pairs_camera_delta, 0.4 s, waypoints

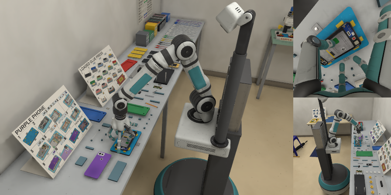R -141 224 1418, -3 82 58, -94 -22 26, 67, tips 0 -42 144, 112 -36 130, 24 34 144, -25 34 144, -113 -37 129. Base. Camera 1033, 1 -82 -57

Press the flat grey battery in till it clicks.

position x=-19 y=+7 z=+14 rotation rx=+1.0 ry=-2.0 rz=+2.8 grip=+1 thumb thumb_x=+0 thumb_y=+1 thumb_z=+0 index index_x=+0 index_y=+0 index_z=+0 middle middle_x=+0 middle_y=+0 middle_z=+0 ring ring_x=+0 ring_y=+1 ring_z=+0 little little_x=+0 little_y=+0 little_z=+0 | base forward=+0 left=+0 turn_left=+0.0
